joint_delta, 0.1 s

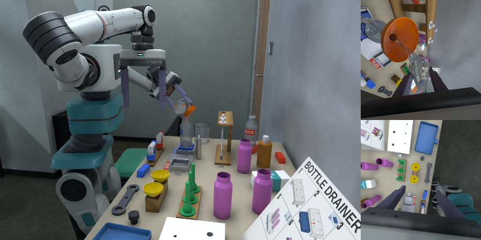R joints 152 72 -118 134 -57 104 -16, 267 -301 303, -2 -7 -100, -97 23 0, 103. L joints 53 28 -63 134 -144 65 154, 408 -89 238, 47 -73 -49, 64 -9 76, 50. Torso joints 394. Base. Camera 337 -1082 483, 5 96 -28, 100 -6 -1

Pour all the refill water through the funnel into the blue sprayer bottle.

L494504508499508488502498 B500500500
